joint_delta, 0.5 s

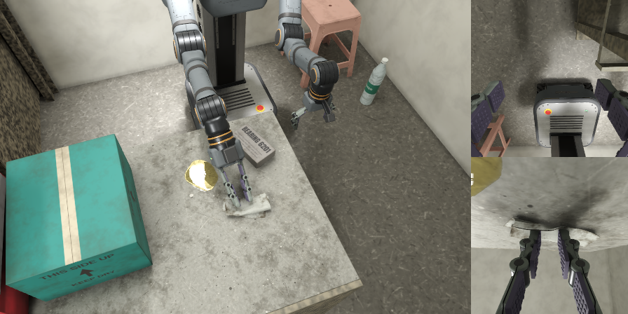R joints 70 5 37 12 -59 -13, 847 -243 803, 74 10 -67, -13 99 -1, 22. L joints 45 -16 70 -13 -115 6, 596 96 669, 0 0 -100, 0 -100 0, 106. Torso joints 447. Camera 1212 -388 1590, -52 18 -84, 32 95 1

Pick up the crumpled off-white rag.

R485493540474451531501 L500500499500500500500
